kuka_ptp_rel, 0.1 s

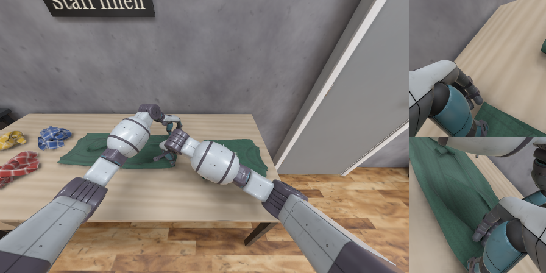R joints 66 12 -62 99 25 -76 32, 665 192 840, 0 0 -100, 82 57 0, 32, tips 21 31 153, 30 84 155, 6 84 155. L joints 67 26 -32 73 52 -66 -17, 889 199 841, 1 -1 -100, -82 57 -1, 33, tips 21 -32 153, 30 -85 155, 6 -84 154. Torso joints 482. Base. Head 0 43. Camera 198 0 1451, 73 0 -68, 0 -100 0

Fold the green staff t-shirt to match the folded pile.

R: PTP_REL {A1 0.02, A2 -0.05, A3 -0.01, A4 -0.16, A5 0.02, A6 0.08, A7 -0.04}
R: GRIP(32.2)
L: PTP_REL {A1 0.07, A2 -0.07, A3 -0.01, A4 -0.21, A5 0.02, A6 0.05, A7 -0.10}
